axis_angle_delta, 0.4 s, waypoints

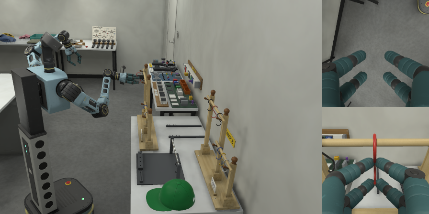R 626 -171 384, 78 -60 -17, -61 -79 1, 0, tips 19 -9 131, 19 7 131, -19 7 131, -19 -9 131. L 373 270 453, 34 -8 -94, -92 21 -34, 25, tips 18 21 131, 19 -21 131, -19 -21 131, -19 20 131. Base. Camera -606 -1681 1060, 64 65 -42, 73 -69 5

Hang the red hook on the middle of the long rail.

right position: 0.2 -0.1 0.2; rotation: 0.27 -0.67 0.69 0.4; thumb: 0.0 0.3 -0.1; index: 0.0 -0.7 -0.3; middle: 0.0 -0.8 -0.3; ring: 0.0 0.8 -0.4
left position: 0.0 0.0 0.0; gripper: 2.6; thumb: 0.0 0.0 0.0; index: 0.0 0.0 0.0; middle: 0.0 0.0 0.0; ring: 0.0 0.0 0.0
base: 0.0 0.0 0.0
